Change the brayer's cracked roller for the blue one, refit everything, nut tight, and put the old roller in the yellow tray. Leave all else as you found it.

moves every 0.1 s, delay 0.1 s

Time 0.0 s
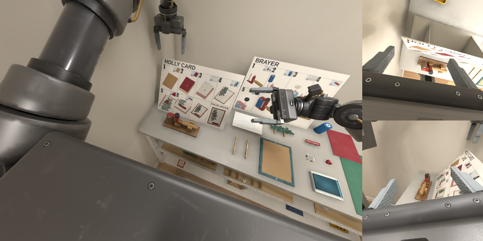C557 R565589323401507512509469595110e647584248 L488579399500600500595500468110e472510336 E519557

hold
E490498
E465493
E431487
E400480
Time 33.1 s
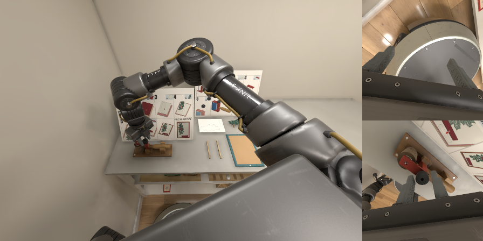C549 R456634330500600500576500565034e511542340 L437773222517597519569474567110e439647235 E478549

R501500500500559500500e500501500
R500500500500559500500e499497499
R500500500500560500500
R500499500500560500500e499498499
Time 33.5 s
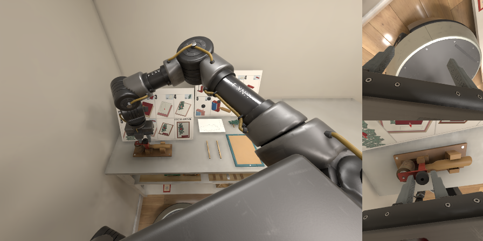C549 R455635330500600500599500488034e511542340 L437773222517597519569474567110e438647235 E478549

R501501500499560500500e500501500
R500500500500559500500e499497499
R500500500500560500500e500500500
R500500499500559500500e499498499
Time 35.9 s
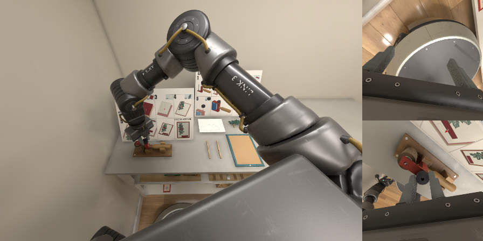C549 R456634330500600500546500589025e507529334 L437773222517597519569474567110e439647235 E478549

R500500501500440500500e500499500
R500500501500440500500e500500500
R500500500500440500500e501501501
R500500500500440500500e500500500
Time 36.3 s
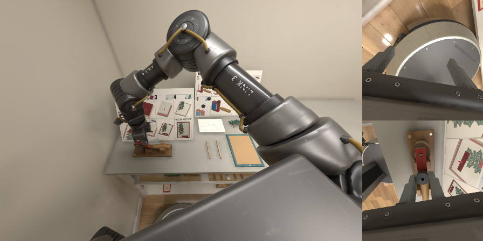C549 R456634330500600500464501593025e507529334 L437773222517597519569474567110e439647235 E478549

R500500500500440500500e500498499
R500500500500444500510e500498499
R500500500500463500509
hold
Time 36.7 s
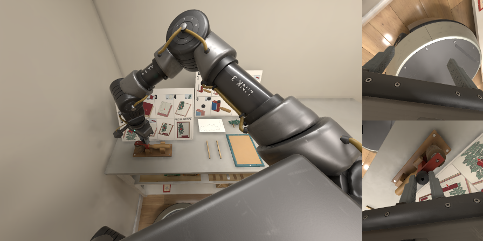C549 R456634330500600500408501540035e507528334 L437773222517597519569474567110e439647235 E478549

R500500500500497501500
hold
hold
hold
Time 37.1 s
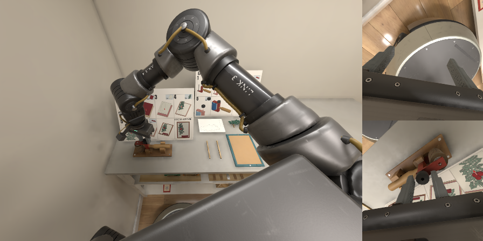C549 R456634330500600500406500534034e507528334 L437773222517597519569474567110e439647235 E478549

hold
hold
R500499500500523500500
R500499500500547499500
R501500500500560499500
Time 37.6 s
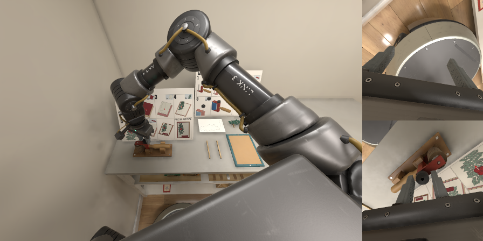C549 R455634330500600500420500561034e508530335 L437773222517597519569474567110e439647235 E478549

R501501500500560500500
R500500500500559500500
R500500500500560500500
R500500500500560500500
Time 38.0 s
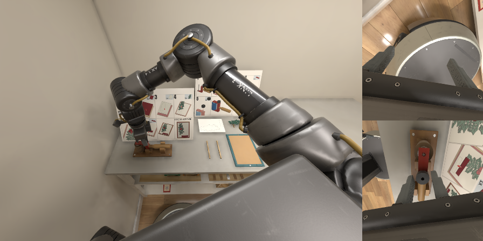C549 R456634330500600500492500600034e510537338 L437773222517597519569474567110e439647235 E478549

R500500499500560500500
R500500500500559500500e503511504
R500500500500559500500e500505501
R500500500500560500500e499503500
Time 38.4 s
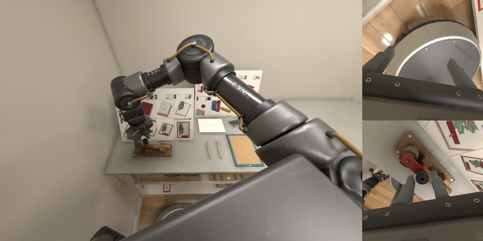C549 R456634330500600500568501573034e511541340 L437773222517597519569474567110e439647235 E478549

R500500500500560499500e497499498
R500500500500560499500e500500500
R500500500500559500500e499498499
R500500500500560500500e500500500
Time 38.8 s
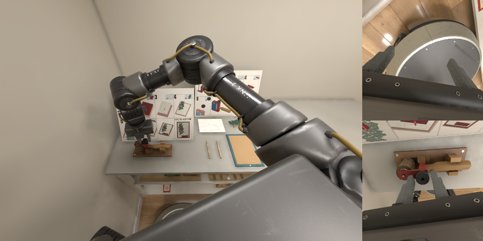C549 R456634330500600500600500498034e511541340 L437773222517597519569474567110e439647235 E478549

R501500500500560500500e500500500
R500500499500560500500e500501500
R500500500500559500500e500500500
R500499500500560500500e500500500
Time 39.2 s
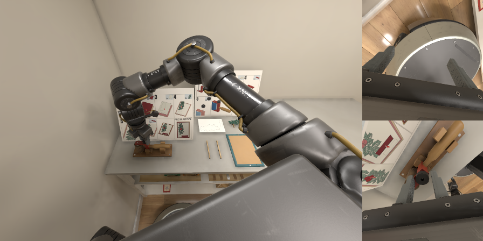C549 R456634330500600500566500424034e511541340 L437773222517597519569474567110e439647235 E478549

R500499500500560500500e500499500
R501500500500560500500e500500500
R500500500500556500486e500500500
R500500500500536500500
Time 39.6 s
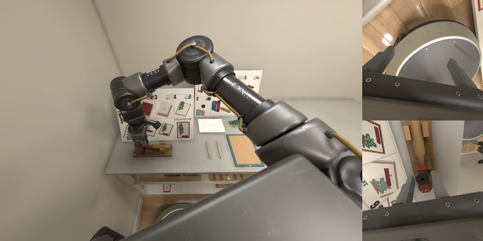C549 R456634330500600500489500401034e511541340 L437773222517597519569474567110e438647235 E478549

R500500500500511500500
R500500500500480500500
R500500500500456500500e497489496
R500500500500443500500
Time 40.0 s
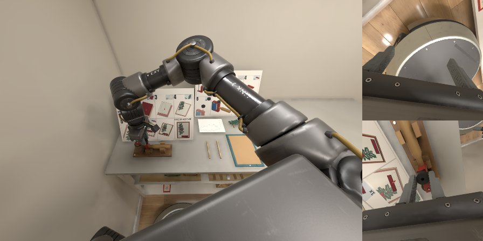C549 R455634330500600500505500400026e510540339 L437773222517597519569474567110e438647235 E478549

R500500500500439500492e495483493
R500500500500440500500
R500500500500440500500
R500500500500440500500
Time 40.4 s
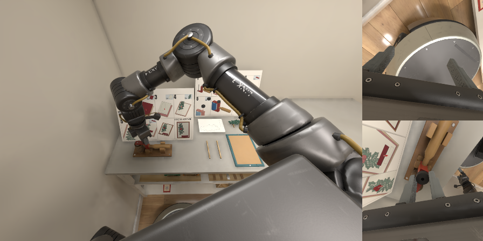C549 R456634330500600500578500437026e509534337 L437773222517597519569474567110e439647235 E478549

R500500500500440500500e494484491
R500500500500440500500
R500500500501440500500e495492494
R500500500501439500500e498498498
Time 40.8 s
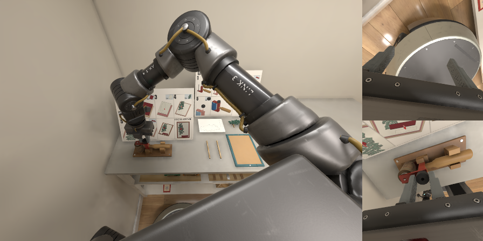C549 R456634330500600500599500515026e507528334 L437773222517597520569474567110e439647235 E478549

R500500500500440500500e500500500
R500500500500440500500e500500500
R500500500500440500500e499499499
R500500500500439500500e501501501
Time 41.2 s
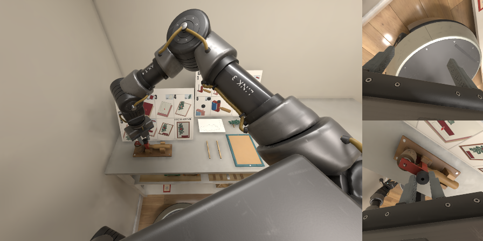C549 R455634330500600500555500584026e507528334 L437773222517597519569474567110e439647235 E478549

R500500500500440500500e500500500
R501500500500441500500e501500501
R501500500500440500500e501500501
R500499500500440500500e501499500
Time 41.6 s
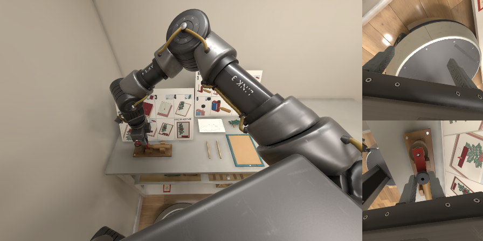C549 R456634330500600500474500597026e507529334 L437774222517597520569474567110e438647235 E478549

R500498500500440500500e501500500
R500498500500440500500
R500498500500444500500e500499500
R500496500500463500500
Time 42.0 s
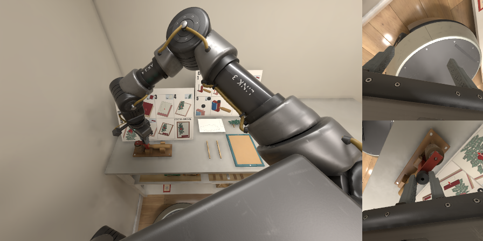C549 R456633330500600500411500546026e507527333 L437773222517597520569474567110e439647235 E478549

R500494500
R501495500
R500497500500500500500
hold
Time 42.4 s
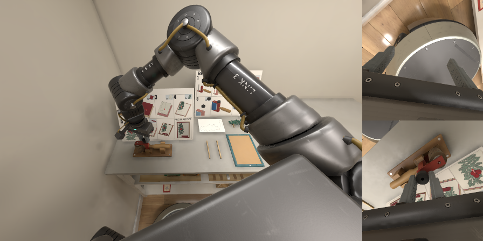C549 R456632330500600500406500534026e507527334 L437773222517597519569474567110e438647235 E478549

hold
hold
R512497496500503500500
R524495492500506500500
R537502489500509500500
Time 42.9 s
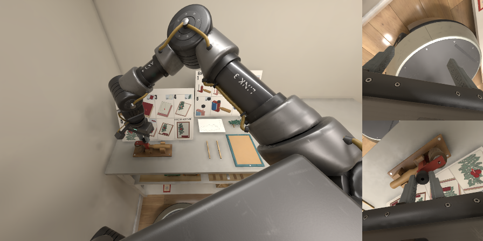C549 R459631329500600500407500537026e511525335 L438773222517597519569474567110e439647235 E478549

R544512486500511500500
R548519485500512500500
R549520484500512500500
R550521484499513500500
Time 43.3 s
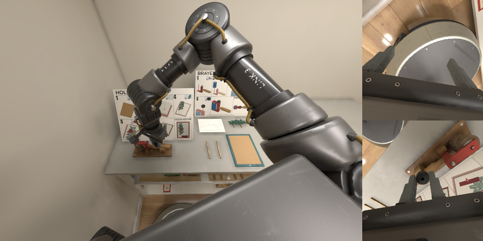C549 R476636324500600501414500551026e522528342 L437773222517597519569474567110e438647235 E478549

R549521484499513500500
R545524486500512500500
R539528487500510499500e518531513
R527534491500506499500e514543512
